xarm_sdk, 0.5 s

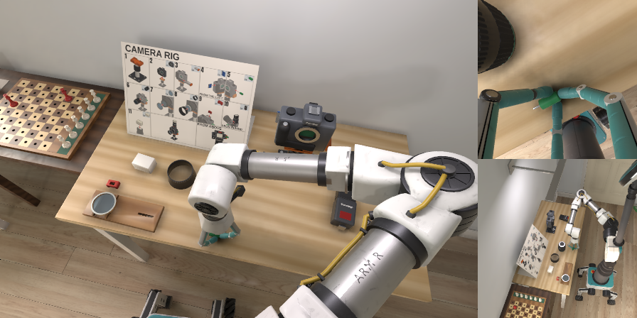R 356 -140 10, 0 0 -100, -92 -39 0, 10, tips 0 -14 198, 6 4 198, -12 7 198. Base. Camera 146 -201 767, 53 4 -85, 11 -99 2
arm.set_servo_cartesian([356.1, -139.8, 10.5, -179.9, -0.2, -67.1])
arm.set_gripper_position(50)
arm.move_thumb(0.0, -14.0, 198.3)
arm.move_index(6.4, 3.5, 198.2)
arm.move_middle(-11.6, 6.6, 198.1)
base.move(0.0, 0.0, 0.0)

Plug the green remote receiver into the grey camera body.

arm.set_servo_cartesian([355.5, -140.2, 39.3, -179.9, -0.2, -67.1])
arm.set_gripper_position(0)
arm.move_thumb(0.0, -8.6, 197.1)
arm.move_index(-0.2, 0.2, 196.0)
arm.move_middle(-3.3, 1.5, 196.2)
